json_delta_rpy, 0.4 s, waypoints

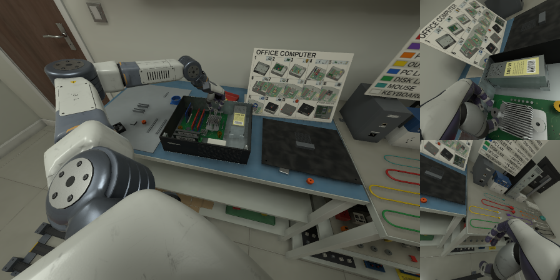R 423 -268 186, 0 0 -100, 100 0 0, 37, tips 15 20 124, 24 73 125, 6 73 125, -10 40 66, -22 39 60. L 536 453 77, 0 -1 -100, -96 29 0, 13, tips 14 -28 124, 15 -67 126, 6 -45 73, -10 -41 65, -22 -39 59. Base. Head 45 48. Camera 105 56 507, 47 48 -74, 71 -70 0

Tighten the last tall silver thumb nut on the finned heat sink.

{"right": {"position": {"x": -0.2, "y": -0.4, "z": -0.1}, "thumb": {"thumb_x": 0.1, "thumb_y": 0.0, "thumb_z": 0.0}, "index": {"index_x": -0.2, "index_y": 0.2, "index_z": -0.2}, "middle": {"middle_x": 0.0, "middle_y": 0.1, "middle_z": 0.0}, "ring": {"ring_x": -0.1, "ring_y": 0.2, "ring_z": -0.5}, "little": {"little_x": 0.3, "little_y": 0.1, "little_z": -0.3}}, "left": {"position": {"x": -0.1, "y": -0.9, "z": 0.0}, "rotation": {"roll": 0.1, "pitch": 0.1, "yaw": 38.9}, "grip": 0.15, "thumb": {"thumb_x": 2.0, "thumb_y": 1.6, "thumb_z": -0.2}, "index": {"index_x": 0.6, "index_y": 0.5, "index_z": 0.0}, "middle": {"middle_x": -0.1, "middle_y": 0.8, "middle_z": 0.4}, "ring": {"ring_x": 0.0, "ring_y": 0.9, "ring_z": 0.2}, "little": {"little_x": 0.1, "little_y": -0.2, "little_z": 0.1}}, "base": {"forward": -0.2, "left": 0.1, "turn_left": 0.0}, "head": {"pan": -0.1, "tilt": 0.0}}
